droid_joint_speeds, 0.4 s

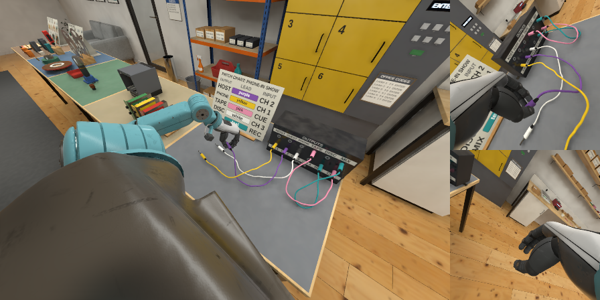R joints 107 90 -98 122 72 -63 37, 428 -402 1123, 0 0 -100, 100 0 0, 24, tips 15 27 124, 23 66 125, 7 67 125. L joints -26 56 27 126 59 -66 4, 355 413 988, -2 2 -100, -98 21 2, 8, tips 15 -35 124, 23 -59 125, 6 -58 125. Torso joints 395. Base. Head 55 48. Camera 87 64 1449, 39 54 -75, 82 -58 0

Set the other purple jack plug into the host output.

[0.00, 0.00, 0.00, 0.00, 0.00, 0.00, 0.00, 0.74, 0.000, 0.000, 0.000, 0.000, 0.000, 0.000, 0.000, 0.000, 0.000, 0.56, 0.46, -0.61, -0.25, 0.53, 0.21, -0.48, 1.00, 0.000, 0.000, 0.000, 0.000, 0.000, 0.000, 0.000, 0.000, 0.000, 0.001, 0.000, 0.000, 0.000, 0.00, 0.00]
